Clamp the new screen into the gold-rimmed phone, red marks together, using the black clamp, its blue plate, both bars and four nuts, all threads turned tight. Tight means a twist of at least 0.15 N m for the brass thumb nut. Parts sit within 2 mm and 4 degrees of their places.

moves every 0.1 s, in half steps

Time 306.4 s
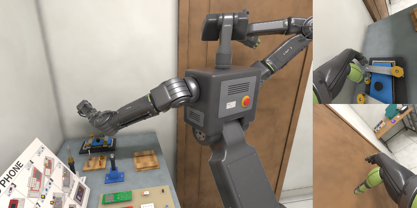C518 R628500531510515598597519487096t515488623i521606624m504606625r487607622l472604602e668491465 L420631502497600499432498427031t515476624i523430626m506430625r490460566l479461559e445582427

L504496497503400499500
L503494499504404502500
L504496502502408501500e510500436
L505498503503410499500e525534465
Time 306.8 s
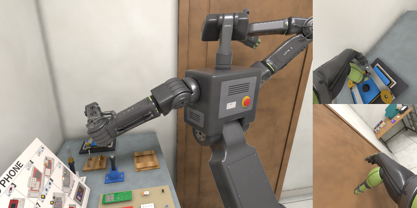C518 R628499530510515598597520487096t515488623i521606624m504606625r487607622l472604602e668491465 L420630501497600499497499400032t515476624i523430626m506430625r490460566l479461559e446581409

L504498502502408501500e535558487
L502500501502404501500
L501498503502402501500t500498500i500502500m500502500
L501498503500400500500t500496499m500502499
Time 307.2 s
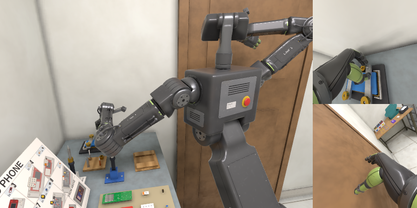C518 R628500530510515598597520487096t515488623i521606624m504606625r487607622l472604602e668490465 L421630501498600500562501421031t515476624i523430626m506430625r490460566l479461559e452592408

L501498503500400500500t500499500m500501500
L502500501499414502500t500497500i500505500m500505500
L502500501497436501500i500505500
L502500501498476499500t500497501i500506500m500505500
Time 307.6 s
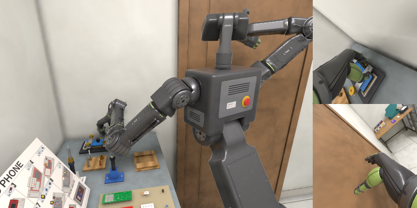C518 R629500531510515598597520487096t515488623i521606624m504606625r487607622l472604602e668490465 L420630502498600500596502472022t515472624i523435626m506435625r490460566l479461559e458601421

L502500501498520499500t500497500i500505500m500505500
L501500498498558499500t500496500
L499498497498582499500t500498500m500501500
L499498497498596499500t500492498i500504498m500503498r500500499l500500499
